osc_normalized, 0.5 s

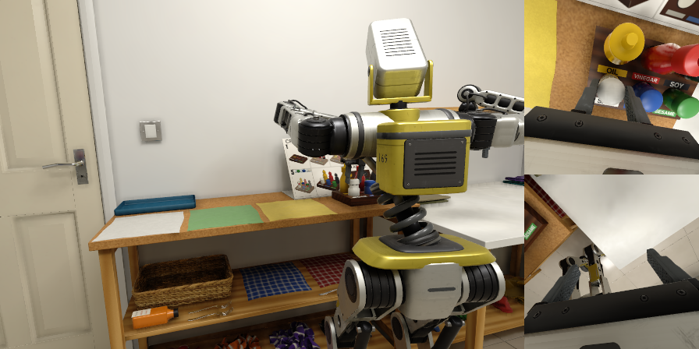R 260 -360 192, 0 0 -100, -26 -97 0, 110. L 403 -10 94, 20 4 -98, 20 -98 0, 42. Base. Camera -730 395 301, 99 -3 -15, -4 -100 -4

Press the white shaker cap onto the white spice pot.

[0.000, 0.000, 0.000, 0.000, 0.000, 0.000, -1.00, -0.029, -0.005, -0.006, 0.017, -0.109, 0.001, 0.42, 0.000, 0.000, 0.000]
